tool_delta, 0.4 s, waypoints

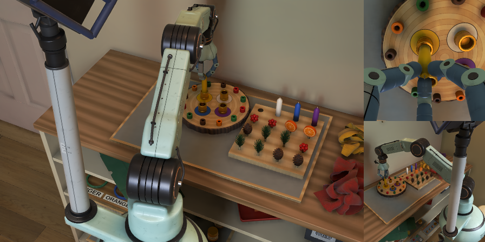R 38 1109 1451, 0 100 2, 68 1 -73, 9, tips 0 -12 146, 12 6 146, -11 6 146. Base. Camera 1258, -3 68 73, 100 4 0

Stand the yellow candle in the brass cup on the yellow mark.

R500500495499499501491t500505498i492495497m507496498 B500500500
